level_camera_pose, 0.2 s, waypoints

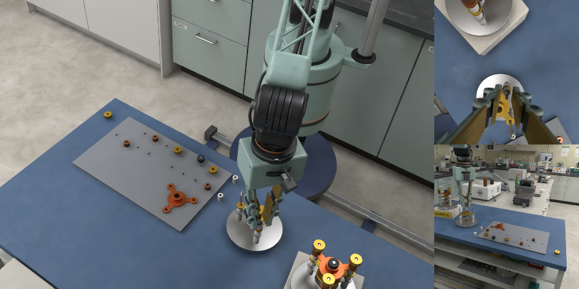R 138 951 670, 0 100 0, -96 0 -29, 23. Base. Camera 1939, 3 73 69, 100 -4 0
R535738418500600500404500471023 B500500500

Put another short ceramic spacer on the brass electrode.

R527723430500600500404500472023
